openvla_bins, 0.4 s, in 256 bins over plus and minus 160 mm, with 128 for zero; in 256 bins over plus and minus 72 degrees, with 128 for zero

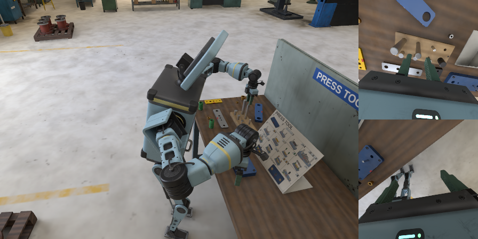R 251 225 983, 1 80 60, -23 59 -78, 110. L 515 -132 1686, 0 80 60, 15 59 -79, 35. Base. Camera 1087, 0 -80 -60

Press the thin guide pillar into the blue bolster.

128 128 128 128 128 128 255 128 133 132 128 128 128 80 128 128 128
